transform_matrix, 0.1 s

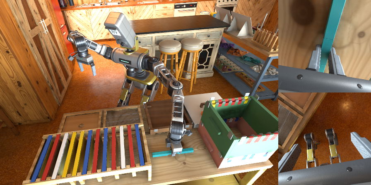R 388 -110 291, 0 0 -100, 0 -100 0, 110. L 492 575 15, 0 0 -100, 79 62 0, 17. Base. Camera 979 696 821, -66 -44 -62, -53 85 -4
right matrix: 1.000 0.000 0.001 0.388 0.000 -1.000 0.000 -0.110 0.001 0.000 -1.000 0.291; gripper: 0.110
left matrix: -0.619 0.786 0.001 0.492 0.786 0.619 0.003 0.575 0.002 0.002 -1.000 0.015; gripper: 0.017
base: 0.000 0.000 0.000

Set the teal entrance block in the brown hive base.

left matrix: -0.619 0.785 0.001 0.492 0.785 0.619 0.004 0.575 0.002 0.003 -1.000 0.022; gripper: 0.000
